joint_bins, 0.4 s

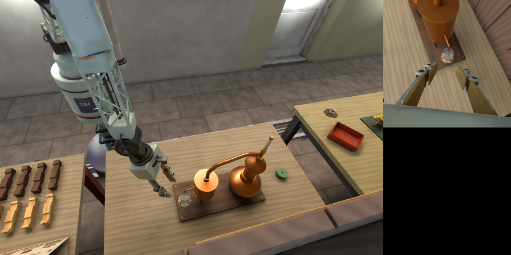R joints -23 52 119 -58 -17 20, 703 368 151, 19 34 -92, 88 -48 0, 66. Torso joints 223. Base. Camera 1067 343 1027, -60 19 -78, 24 97 5

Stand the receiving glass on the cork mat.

129 125 130 125 128 130 95 128 128 128 128
